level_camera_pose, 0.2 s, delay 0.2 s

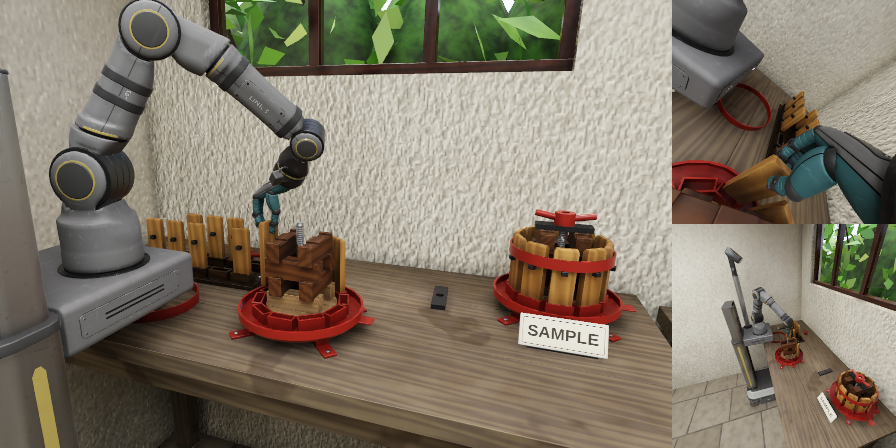R -143 252 921, 0 100 0, -78 0 63, 9, tips 12 28 104, 21 49 105, 5 50 105. Base. Camera 444, 0 26 97, 100 0 0
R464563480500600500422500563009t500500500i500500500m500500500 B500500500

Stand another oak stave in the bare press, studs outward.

R465564480500600503425498566000t503522492i498489496m499492496
